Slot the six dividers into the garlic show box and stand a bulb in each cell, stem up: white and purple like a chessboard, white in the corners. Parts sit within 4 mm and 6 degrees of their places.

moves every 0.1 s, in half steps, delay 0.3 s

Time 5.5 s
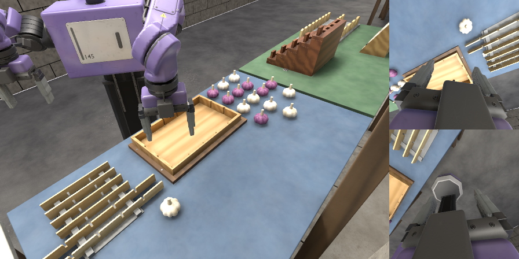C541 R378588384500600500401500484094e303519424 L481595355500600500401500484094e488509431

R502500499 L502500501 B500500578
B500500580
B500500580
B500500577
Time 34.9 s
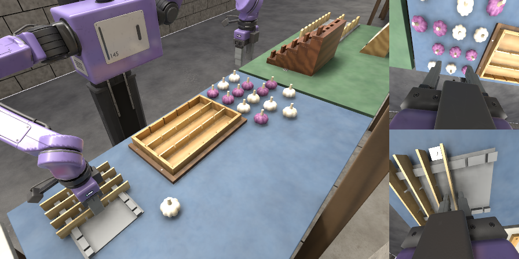C541 R424638329500600500572500431022e352555362 L543603467500600500431500428060e501500522

hold
hold
hold
hold
hold
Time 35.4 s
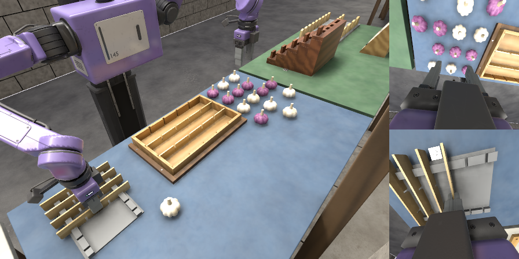C541 R424638329500600500572500431003e352555362 L543603467500600500431500428060e501500522

R500484500
R501466501
R503434506500502500500
R511414514500506500500e487484507
R532418539500518500500e500480503
R555438566500530500500
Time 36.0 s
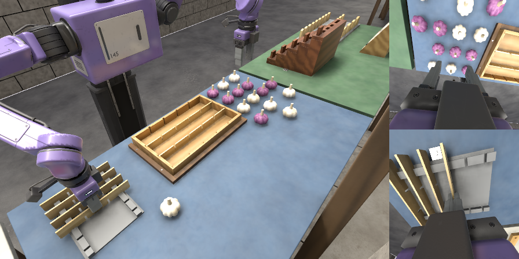C541 R424636329500600500572500431003e352554362 L543603467500600500431500428060e501500522

R572466586500540500500
R579484594500544500500
R578496597503544500500
R577500598503544500500e570468492
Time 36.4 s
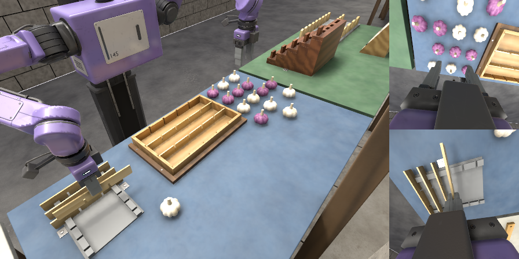C541 R429622335500600500565500424003e352551363 L543603467500600500431500428060e501500522

R577500595500544500500e575470495
R578500597500546500500e582468499
R578500597500546500500e590464505
R578500597501544501500e597464512
